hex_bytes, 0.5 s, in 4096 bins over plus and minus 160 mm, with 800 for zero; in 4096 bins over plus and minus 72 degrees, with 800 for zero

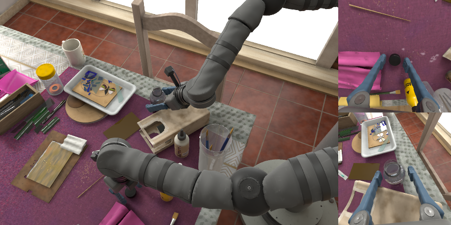R -70 864 636, -57 71 42, 60 0 80, 81. L -160 912 309, 0 100 -1, 67 0 74, 54. Camera 1699, -3 83 56, 100 4 0

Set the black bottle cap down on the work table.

891B133B580080080058380580146D7F7805801900
